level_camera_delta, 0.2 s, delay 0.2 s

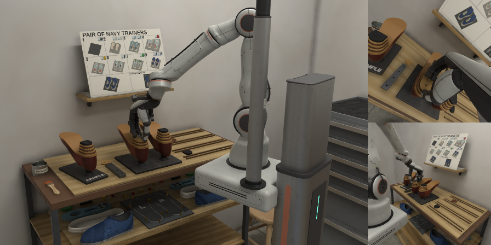R -186 555 1649, 0 100 1, -58 -1 81, 44, tips 21 33 176, 34 99 178, 9 99 178, -14 58 92, -30 55 84. Base. Camera 717, 0 29 96, 100 0 0

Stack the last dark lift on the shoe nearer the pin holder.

R500494501500500500499t500501500i500500500m500500500r500500502l501500500 B500500500
